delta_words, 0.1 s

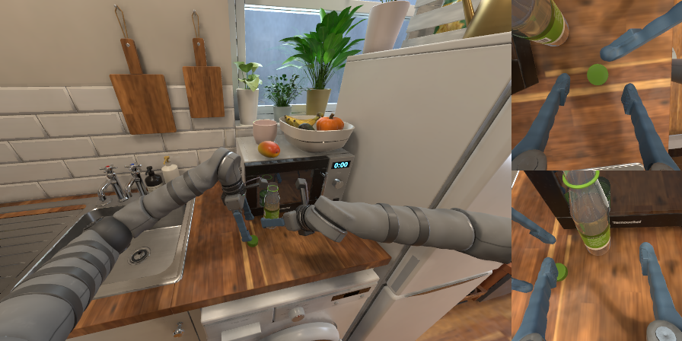R 93 433 444, -27 67 69, 93 0 36, 124. L -28 463 432, 24 97 -1, -6 0 -100, 80. Camera 544, 0 48 88, 100 0 0

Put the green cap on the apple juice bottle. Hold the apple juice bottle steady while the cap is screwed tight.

R left 12 down 12 away 31 close 40 L right 5 down 27 near 3 close 20
